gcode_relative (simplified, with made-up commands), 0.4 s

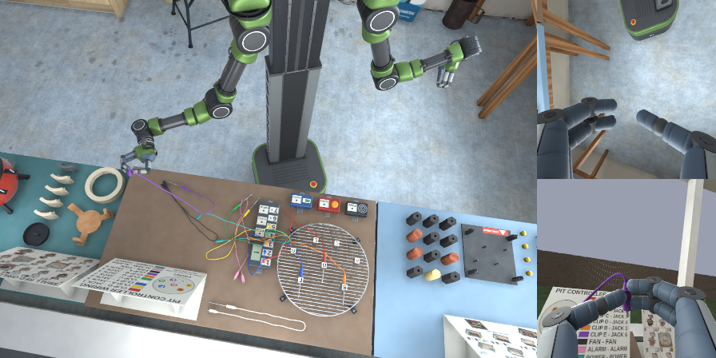R 337 -753 1219, 82 -45 35, -54 -81 22, 2, tips 0 -9 126, 12 9 130, -12 11 130. L 98 662 1091, 24 -18 -96, -91 30 -28, 23, tips 0 21 129, 12 -20 131, -12 -19 131. Base. Camera 988 -344 2389, -40 8 -91, 20 98 0

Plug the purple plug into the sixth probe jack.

T1 G91 G1 X-39.5 Y-52.9 Z-10.6 A5.2 B-3.0 C-13.5 S0.0
